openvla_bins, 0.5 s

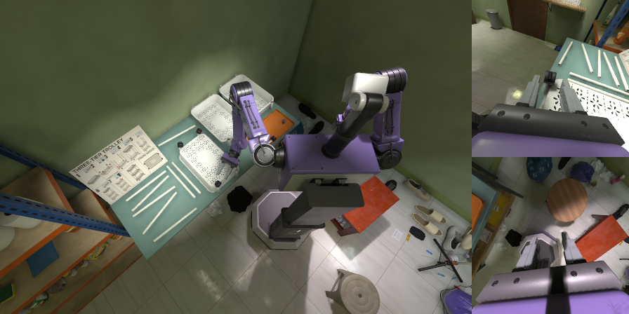R 623 -184 1290, 2 27 96, 100 0 -3, 44. L -77 103 1203, -48 88 3, -85 -47 25, 41. Base. Camera 1259, -2 -44 -90

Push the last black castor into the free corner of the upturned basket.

128 128 128 128 128 128 120 172 92 157 166 151 137 112 128 128 128
